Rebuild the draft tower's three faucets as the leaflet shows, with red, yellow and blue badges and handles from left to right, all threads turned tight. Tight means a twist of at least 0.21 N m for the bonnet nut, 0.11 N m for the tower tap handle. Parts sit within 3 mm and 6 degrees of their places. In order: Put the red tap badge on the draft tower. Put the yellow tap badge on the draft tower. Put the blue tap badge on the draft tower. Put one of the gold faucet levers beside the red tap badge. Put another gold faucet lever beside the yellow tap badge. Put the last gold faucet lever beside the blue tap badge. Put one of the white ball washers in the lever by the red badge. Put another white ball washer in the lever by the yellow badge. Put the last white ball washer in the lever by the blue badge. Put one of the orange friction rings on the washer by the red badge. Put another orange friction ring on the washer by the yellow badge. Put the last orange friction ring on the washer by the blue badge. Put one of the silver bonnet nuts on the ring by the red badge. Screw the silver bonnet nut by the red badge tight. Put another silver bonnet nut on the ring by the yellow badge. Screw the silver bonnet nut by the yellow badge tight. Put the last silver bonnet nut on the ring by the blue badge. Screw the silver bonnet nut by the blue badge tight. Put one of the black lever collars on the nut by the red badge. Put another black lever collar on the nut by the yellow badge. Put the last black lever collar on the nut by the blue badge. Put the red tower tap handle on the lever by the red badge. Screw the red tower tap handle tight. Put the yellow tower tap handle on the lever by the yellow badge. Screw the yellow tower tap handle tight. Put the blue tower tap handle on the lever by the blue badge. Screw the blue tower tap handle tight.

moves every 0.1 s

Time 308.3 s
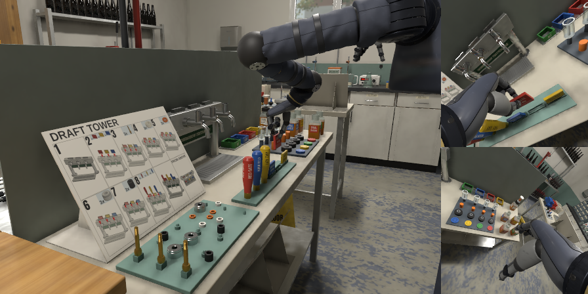C515 R659503616500600500435500576096t515488623i521606624m504606625r487607622l472604602e750479578 L552569541499600502589502454000t515461624i516444625m507455563r490458556l478458551e523497471

L490446499502500500500e492471487
L487447498502500500500e493471484
L482448498502499500500
L477449498502499501500
L471453498502500501500
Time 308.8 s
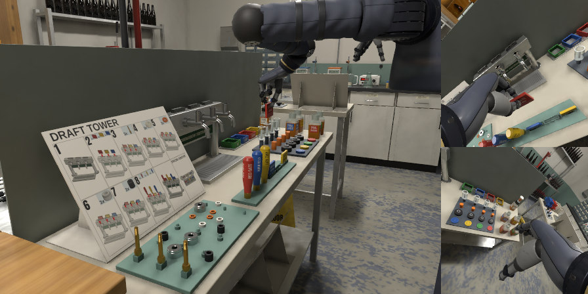C515 R659503616500600500435500576096t515488623i521606624m504606625r487607622l472604602e750479578 L544541540498600506589504455000t515461624i516444625m507455563r490458556l478458551e519483461

L466457498503500500500
L459463497503500500500e499483468
L454469496503499500500e501486471
L450477496503499500500e502492473
L448484496503500501500e502498474
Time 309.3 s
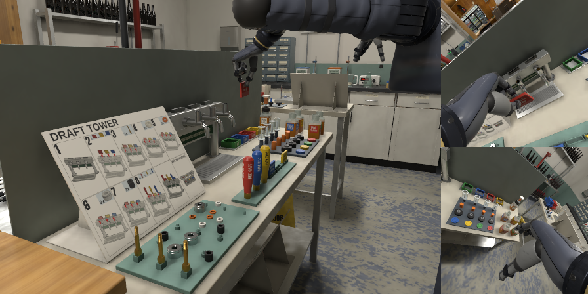C515 R659503616500600500435500576096t515488623i521606624m504606625r487607622l472604602e750479578 L519521539498599511589507456000t515461624i516444625m507455563r490458556l478458551e519475446

L446490497503500501500e502500478
L445496496503499501500e502501484
L445502496
L445506496502499501500
L446510496503500500500
